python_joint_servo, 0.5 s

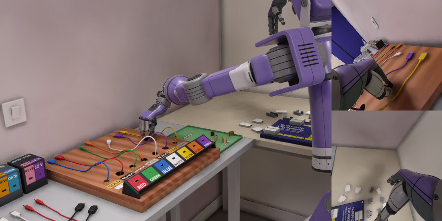R joints 134 27 -92 16 -93 106 -171, 562 -368 437, -44 18 -88, 83 -29 -47, 96, tips 15 -12 123, 21 106 124, 4 106 125, -13 107 122. L joints 85 25 -74 47 30 -100 115, 595 359 63, -1 14 -99, 7 -99 -14, 4, tips 15 -33 124, 16 -61 125, 6 -43 74, -10 -40 66. Torso joints 489. Base. Camera -763 1141 645, 80 -52 -29, -55 -83 -5
right.servo_j([2.345, 0.464, -1.602, 0.283, -1.632, 1.857, -2.990])
right.gripper.move(0.096)
right.move_thumb(0.015, -0.012, 0.123)
right.move_index(0.021, 0.106, 0.124)
right.move_middle(0.004, 0.106, 0.125)
right.move_ring(-0.013, 0.107, 0.122)
left.servo_j([1.482, 0.441, -1.285, 0.821, 0.521, -1.739, 2.004])
left.gripper.move(0.004)
left.move_thumb(0.015, -0.033, 0.124)
left.move_index(0.016, -0.061, 0.125)
left.move_middle(0.006, -0.043, 0.074)
left.move_ring(-0.010, -0.040, 0.066)
torso.move(0.489)
base.move(0.000, 0.000, 0.000)

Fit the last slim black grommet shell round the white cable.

left.gripper.move(0.000)
left.move_thumb(0.015, -0.041, 0.124)
left.move_index(0.017, -0.053, 0.125)
left.move_middle(0.006, -0.044, 0.074)
left.move_ring(-0.010, -0.041, 0.065)
